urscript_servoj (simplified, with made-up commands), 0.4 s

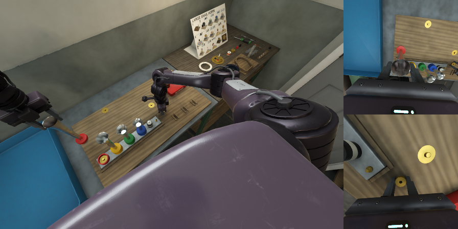R joints 52 34 -73 66 -71 -25 -135, 512 -226 33, -1 0 -100, 93 -37 0, 29. L joints 115 35 -121 88 -75 21 148, 544 222 314, 0 0 -100, 15 -99 0, 49. Torso joints 907. Camera 114 -37 751, 41 -28 -87, -55 -83 0
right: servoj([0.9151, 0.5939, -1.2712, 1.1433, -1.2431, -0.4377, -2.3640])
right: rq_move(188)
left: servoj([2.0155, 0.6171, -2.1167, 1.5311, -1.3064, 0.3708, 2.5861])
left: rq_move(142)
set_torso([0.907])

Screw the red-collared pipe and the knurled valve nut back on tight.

right: servoj([0.9218, 0.6105, -1.2636, 1.1877, -1.2679, -0.4486, -2.3323])
right: rq_move(255)
left: servoj([2.0158, 0.6743, -2.1031, 1.6003, -1.2925, 0.3495, 2.6061])
left: rq_move(164)
